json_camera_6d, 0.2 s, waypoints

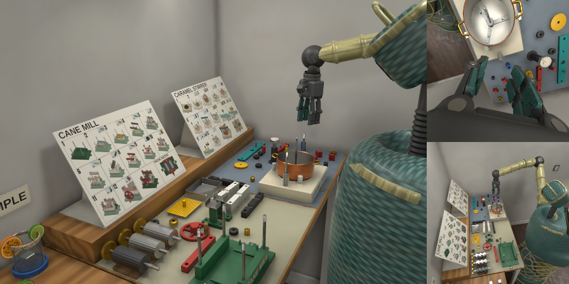R 368 -92 1385, 0 95 33, -46 -29 84, 48. Base. Camera 632, -3 -94 -34
{"arm": {"position": [0.368, -0.092, 1.385], "rotation": [-0.887, 0.155, -0.436, -0.462, -0.288, 0.839], "gripper": 0.048}, "base": [0.000, 0.000, 0.000]}

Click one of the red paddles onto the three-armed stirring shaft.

{"arm": {"position": [0.389, -0.101, 1.423], "rotation": [-0.878, 0.159, -0.451, -0.478, -0.280, 0.833], "gripper": 0.048}, "base": [0.000, 0.000, 0.000]}
